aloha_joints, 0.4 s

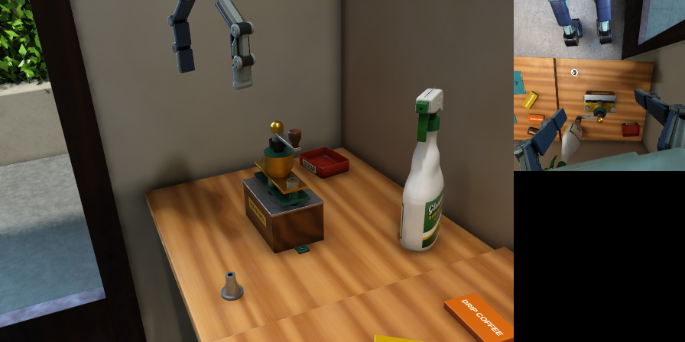R joints -5 10 3 100 -1 70 -1, 463 57 284, -1 0 -100, -15 99 0, 138. Torso joints 241. Base. Camera 189 -599 466, 41 81 -43, 87 -48 -7
[-0.088, 0.182, 0.050, 1.752, -0.010, 1.217, -0.012, 1.00, 0.241, 0.000, 0.000, 0.000]

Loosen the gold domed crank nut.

[-0.089, 0.185, 0.051, 1.749, -0.012, 1.217, -0.010, 1.00, 0.241, 0.015, 0.004, -0.034]
